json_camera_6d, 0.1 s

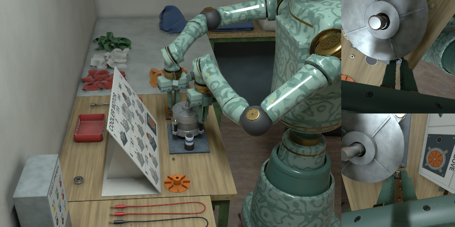R 11 -36 1622, 1 85 53, -95 18 -27, 14. L 116 17 1534, -1 84 54, 95 -17 27, 9. Base. Camera 946, -1 -85 -53
{"right": {"position": [0.011, -0.036, 1.622], "rotation": [0.322, 0.495, -0.807, -0.946, 0.181, -0.267], "gripper": 0.014}, "left": {"position": [0.116, 0.017, 1.534], "rotation": [-0.319, -0.512, 0.797, 0.948, -0.167, 0.272], "gripper": 0.009}, "base": [0.000, 0.000, 0.000]}

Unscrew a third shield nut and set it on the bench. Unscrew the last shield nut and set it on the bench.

{"right": {"position": [0.010, -0.036, 1.622], "rotation": [0.474, 0.452, -0.756, -0.880, 0.259, -0.397], "gripper": 0.000}, "left": {"position": [0.117, 0.016, 1.535], "rotation": [-0.471, -0.473, 0.744, 0.882, -0.255, 0.396], "gripper": 0.000}, "base": [0.000, 0.000, 0.000]}
